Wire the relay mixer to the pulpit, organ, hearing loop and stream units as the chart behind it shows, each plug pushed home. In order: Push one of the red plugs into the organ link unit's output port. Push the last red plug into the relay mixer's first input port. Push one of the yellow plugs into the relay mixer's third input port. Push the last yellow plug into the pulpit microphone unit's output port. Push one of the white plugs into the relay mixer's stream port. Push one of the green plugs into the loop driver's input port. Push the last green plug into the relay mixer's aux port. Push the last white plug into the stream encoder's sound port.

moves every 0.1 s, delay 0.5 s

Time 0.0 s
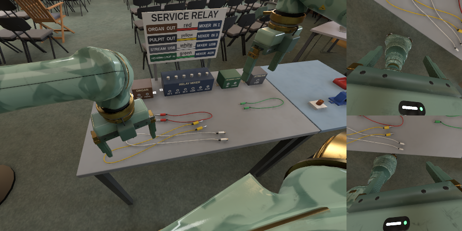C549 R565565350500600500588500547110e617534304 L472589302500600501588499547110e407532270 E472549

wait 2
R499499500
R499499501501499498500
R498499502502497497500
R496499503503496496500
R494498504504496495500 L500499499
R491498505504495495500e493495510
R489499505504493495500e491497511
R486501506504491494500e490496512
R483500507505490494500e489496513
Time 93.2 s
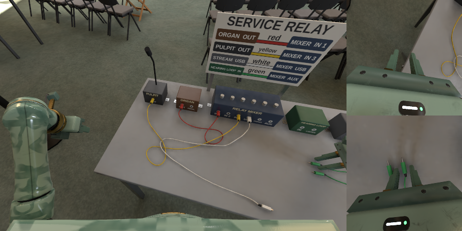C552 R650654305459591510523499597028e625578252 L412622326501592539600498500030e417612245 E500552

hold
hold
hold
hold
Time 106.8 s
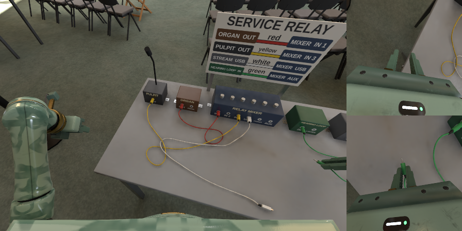C552 R638638303471591529571500570011e631569221 L412622326501592539600498500030e417612245 E500552

R471506537501533500500e478540533
R477507539501529499500
R484508539501522499500
R494509531501512500500
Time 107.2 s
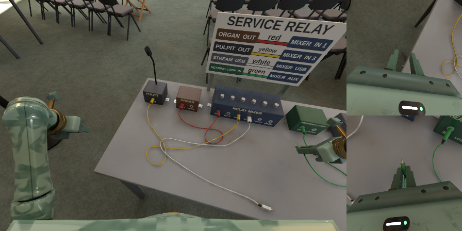C552 R621640319492591541598500519011e631572227 L412622326501592539600498500030e417612245 E500552

R502509523
R504506513
R503503507
hold
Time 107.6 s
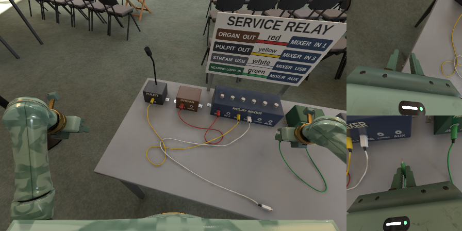C552 R611643336509591541598500478011e620588242 L412622326501592539600498500030e417612245 E500552

hold
hold
hold
hold
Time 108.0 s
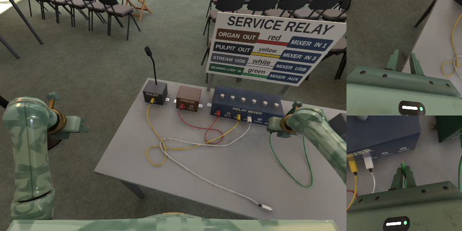C552 R612646342511591541597500474011e616591249 L412622326501592539600498500030e417612245 E500552

R501499500
R504499501
R505499502
R505499502499500500500
R505499502
R503500504
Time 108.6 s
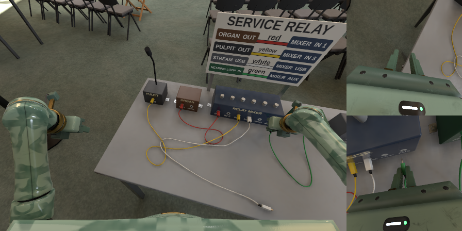C552 R612646343511591541597500474011e616591249 L412622326501592539600498500030e417612245 E500552

R502500505
R501499505
R501499505
R502500505
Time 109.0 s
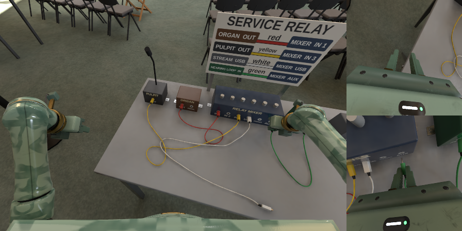C552 R614646344510591540597500474011e616591250 L412622326501592539600498500030e417612245 E500552

R502499505
R502499506
R502498507
R502498507
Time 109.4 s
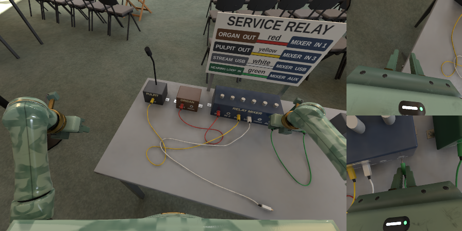C552 R615646346510591540597500474011e615591252 L412622326501592539600498500030e417612245 E500552

R502498507
R503498508
R503499510
R504499510
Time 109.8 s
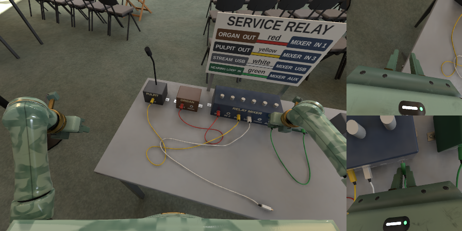C552 R615646349510591539597500475011e614591255 L412622326501592539600498500030e417612245 E500552

R504498510
R505498512
R505498514
R501502502500500500500
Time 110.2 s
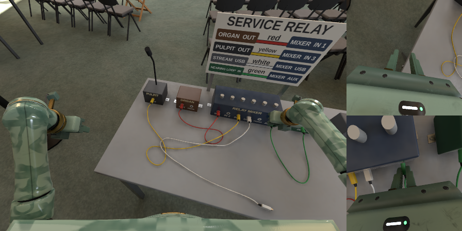C552 R616646351510592539597500475011e613591257 L412622327502592540600498500030e417612246 E500552

hold
hold
hold
hold
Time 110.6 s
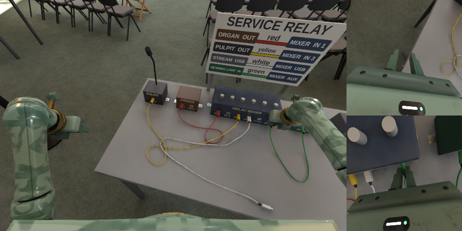C552 R616646352509592537597500475011e613591260 L412622327502592540600498500030e417612246 E500552

hold
R500501501
R500501500
hold
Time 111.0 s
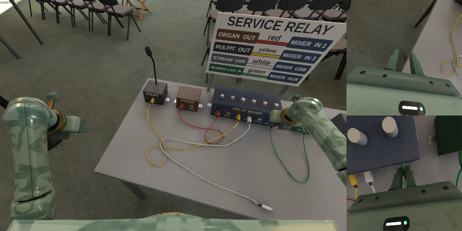C552 R616646351510592537597500475011e613591258 L412622327502592539600498500030e417612246 E500552

hold
R499501499499500501517
R499499498497499501500
R498491494
R497480490499500500500
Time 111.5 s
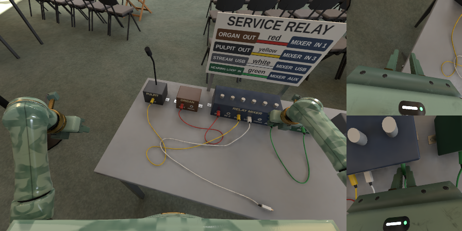C552 R616646350510592538597500475011e613591257 L412622326502592539600498500030e417612245 E500552

R492471483
R487467477
R478472472
R469480468500500501503
R464487465
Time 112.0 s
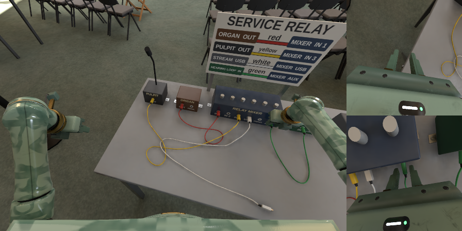C552 R615642348509593535597500476028e615589256 L412622326501592539600498500030e417612245 E500552

R462491465
R466493469
R471495474
R479497481
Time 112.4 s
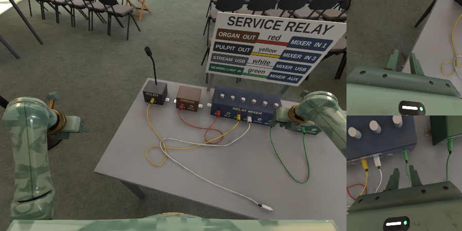C552 R608631338509593535597500475028e621585247 L412622326501592539600498500030e417612245 E500552

R486498488
R493499494
hold
R499500499
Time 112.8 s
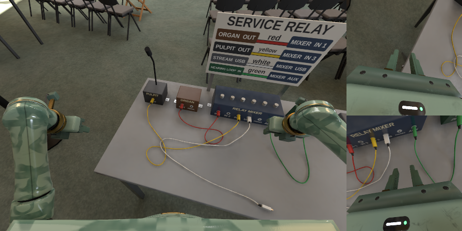C552 R593627324508593536597501475031e624583241 L412622326502592539600498500030e417612245 E500552

hold
Re497505499
Re489515497
Re482523494
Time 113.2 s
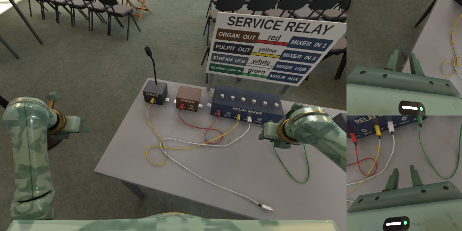C552 R588626320508593535597501475031e624583241 L412622326501592539600498500030e417612245 E500552

Re477526494
Re473528495
Re473525497
Re483515499
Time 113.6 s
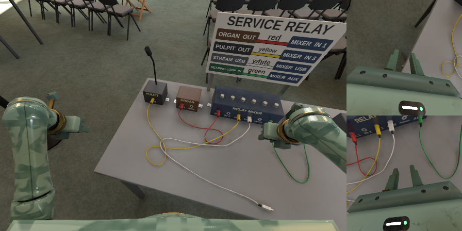C552 R588626319508593535597501475031e622586240 L412622326501592539600498500030e417612245 E500552

R500500500500500499500
hold
hold
R499501499
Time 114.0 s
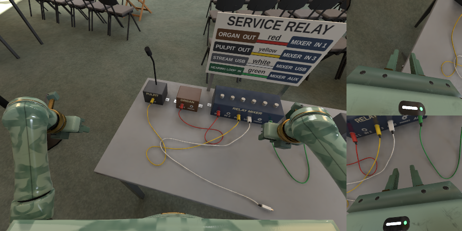C552 R588626319508593535597501475031e611598237 L412622326501592539600498500030e417612245 E500552

R499503499
R499502499499499499500
hold
R500500500500500500500
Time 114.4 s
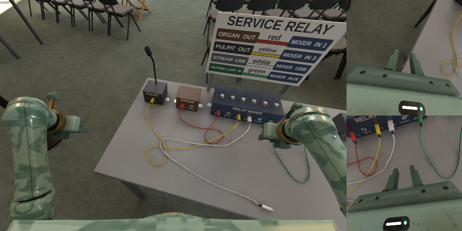C552 R588626319508593535597500475031e610599237 L412621326501592539600498500030e417612245 E500552

R500500499
hold
hold
B501502499
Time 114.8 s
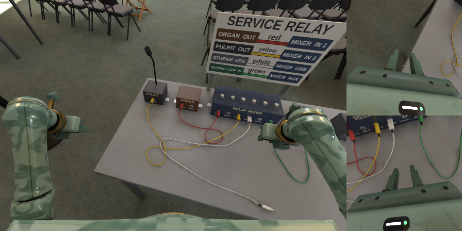C552 R588627319509594534597499476031e609599237 L412622326501592539600498500030e417612245 E500552

B501504499
hold
hold
hold
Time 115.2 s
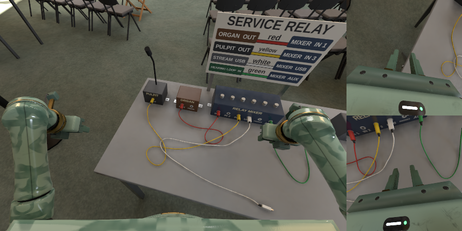C552 R588627319509593534597500476031e609599237 L412622326501592539600498500030e417612245 E500552

R501500500
hold
hold
hold
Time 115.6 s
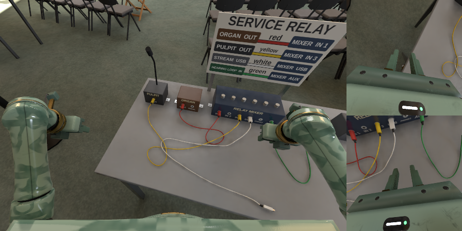C552 R588627319509593534597500476031e610599237 L412622326502592539600498500030e417612245 E500552

hold
R500501493500507500479
R499502485501514500500
R498503477501521500500
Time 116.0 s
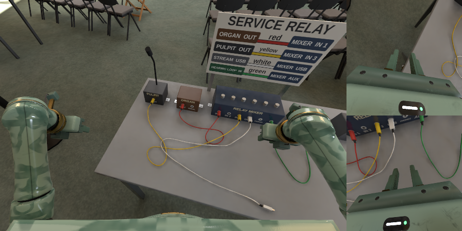C552 R588627319509593534597500476031e610599237 L412622326502592539600498500030e417612245 E500552

R498505471501526499500
R498506467501529499500
R498505466501531499500e468518478
R498505465501532499500e459521477
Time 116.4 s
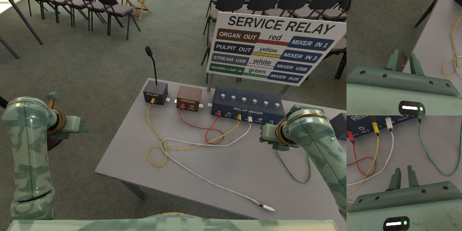C552 R588628316512593534594500466009e608600235 L412622326501592539600498500030e417612245 E500552

R498506464501532498500e452520476
R498506464501531498500e446517477
R497507464500532498500e435514477
R496507463500532498500e430509479
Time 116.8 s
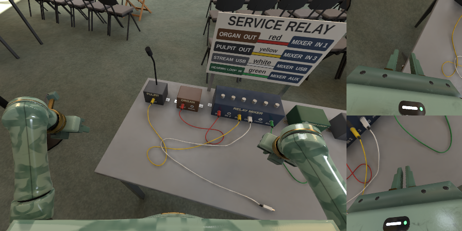C552 R587630303526593527572500430009e599606226 L412622326501592539600498500030e417612245 E500552

R496508463500531498500e438502481
R496510463500532498500e453497482
R496511463499531498500e471494483
R496515467499528498500e485494483
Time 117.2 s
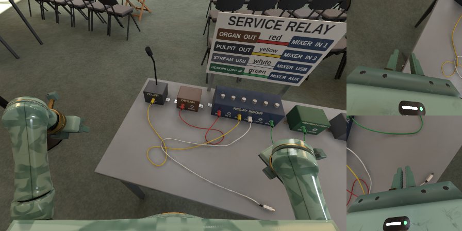C552 R586633287537592513531501405009e576613216 L412622326501592539600498500030e417612245 E500552

R497519474500523499500e495494484
R498521485500513500500e503496488
R499520495e507498492
R500514499e504499496
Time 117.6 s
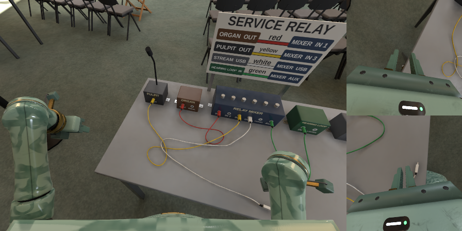C552 R585637271541591494485500401009e556612207 L412622326502592539600498500030e417612245 E500552

R500508500500500500500e501499498
hold
hold
hold
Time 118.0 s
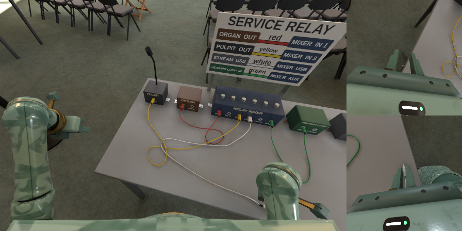C552 R583646264539591484464500407009e557610202 L412621326501592539600498500030e417612245 E500552

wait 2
R500501500
R501503500500499500500
R502505500e503499498
R502505499e501499498
R501505499e501499498
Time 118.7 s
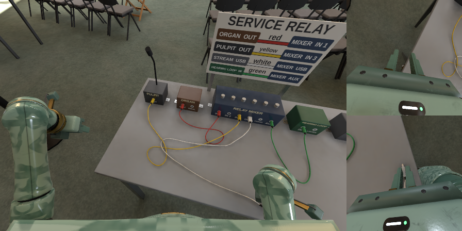C552 R584647264539591484463500407009e557610201 L412622326501592539600498500030e417612245 E500552

R500505500e501500498
R500506500e501500499
R500500500
hold
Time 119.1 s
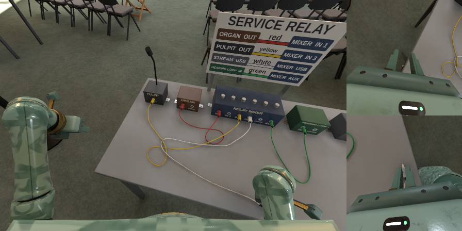C552 R584649264540591485464500407009e558610201 L412622326501592539600498500030e417612245 E500552

hold
hold
hold
hold
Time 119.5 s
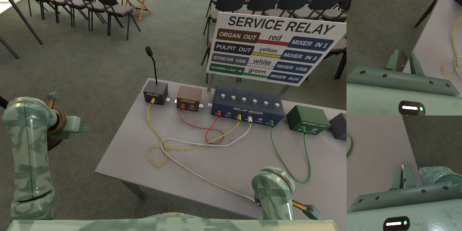C552 R584650264540590485464500407009e558610201 L412622326502592539600498500030e417612245 E500552

R502500503
R503501507
R504502509
R504503508e496503509
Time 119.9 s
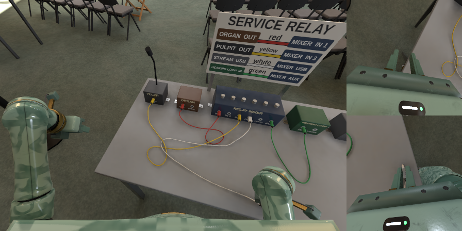C552 R584650264540591485464500407009e557610201 L412622326502592539600498500030e417612245 E500552

R503504507e494502507
R501504506e496502506
R501503503e499501503
R501501501e501500501
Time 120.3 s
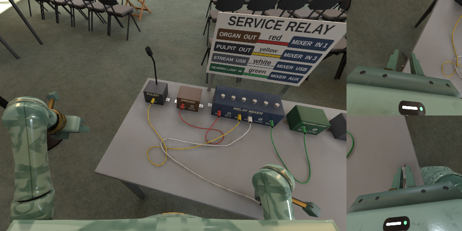C552 R585651266540591485464500407009e557611203 L412622326501592539600498500030e417612245 E500552

R501501501e508500499
Re515500499
R498499499500500500524
R490492495
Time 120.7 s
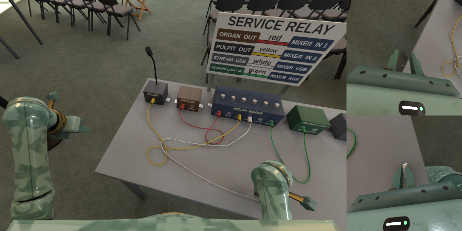C552 R586652269540591485464500407010e555612206 L412622326502592539600498500030e417612245 E500552

R486488493
R492492495
R498498499
hold
